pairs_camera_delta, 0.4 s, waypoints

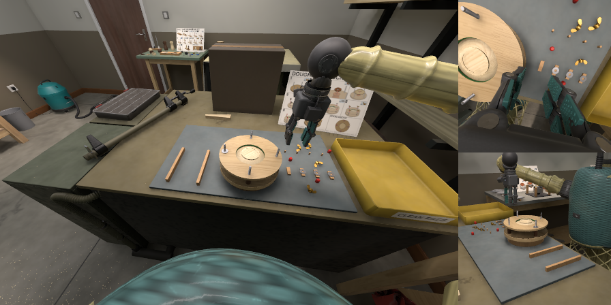R 230 -51 519, -1 72 69, 99 10 -9, 43. Camera 517, 0 -73 -69

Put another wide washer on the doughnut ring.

position x=+70 y=+62 z=+52 rotation rx=-0.3 ry=+0.3 rz=-0.3
